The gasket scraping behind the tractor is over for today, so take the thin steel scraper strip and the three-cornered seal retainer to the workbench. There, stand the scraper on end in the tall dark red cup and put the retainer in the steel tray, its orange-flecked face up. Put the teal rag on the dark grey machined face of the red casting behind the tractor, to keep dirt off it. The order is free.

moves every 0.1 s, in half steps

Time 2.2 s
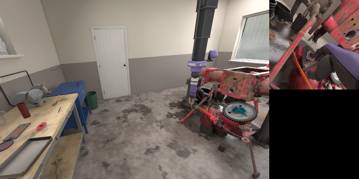C521 R812728681516598488599484503040t515519622i524574623m506573623r491531578l482532571e723687634

R477522473460458518500t500501500i500501500m500501500r500500499l501500500
R477518473463456518500t500501500i500502500m500502500
R478516471465454517500t499495501i500506500m500506501
R478516471465452517500
R480516473466452516500t500499501
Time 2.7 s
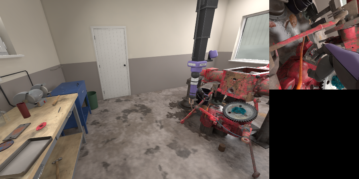C521 R806733672513591460589507546037t515522621i523573623m506573622r491531578l482532570e721688630

R481514474466452516500
R481512471469452516500
R482510473469450516500
R482510473470448515500
R483508477472448513500
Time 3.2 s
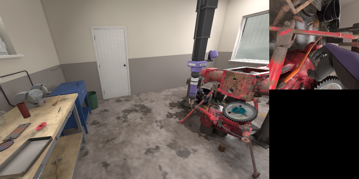C521 R802735664525579444557535574038t515521622i523574623m506574622r491531578l482532570e719689626

R483508477472448513500
R485506479475448514500
R487506482478450511500
R489506483479454510500
R491504487484464509500
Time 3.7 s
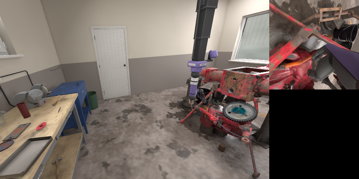C521 R798737658545569443515557581038t515521622i523574623m506574622r491531578l482532570e716689623

R496502493490474506500
R499500496495486504500
R497500497498494501500
hold
hold
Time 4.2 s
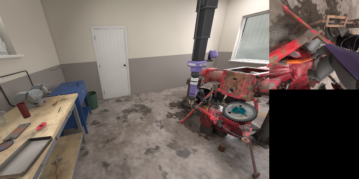C521 R798737657550567446503561579038t515521622i523574623m506574622r491531578l482532570e716689622

hold
B504500500
B514500500
B529500500
B542500501
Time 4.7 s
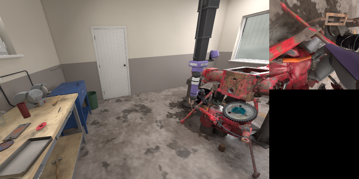C521 R805737659550567446503561579038t515521622i523574623m506574622r491531578l482532570e721689623

B552500501
B559500501
B561500501
B560500501
B554500500
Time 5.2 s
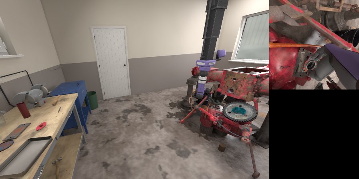C521 R836737669551567446503561579038t515521622i523574623m506574622r491531578l482532570e751689632

B546500500
B534500501
B520500501
hold
hold
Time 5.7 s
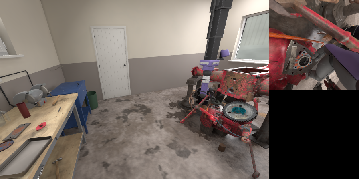C521 R848737672551568446502561579038t515521622i523574623m506574622r491531578l482532570e766689636

hold
hold
hold
hold
hold
